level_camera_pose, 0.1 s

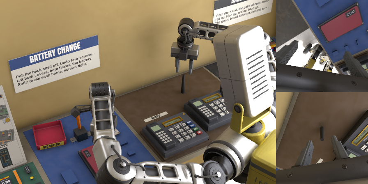R 181 1116 1632, 0 100 0, 96 0 -27, 44. L -127 1049 1116, 0 100 0, 23 0 97, 110. Base. Camera 1235, -1 60 80, 100 1 0
R545779658500600500596500473044 L468762529500600500523500597110 B500500500

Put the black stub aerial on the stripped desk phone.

R545779658500600500596500474044
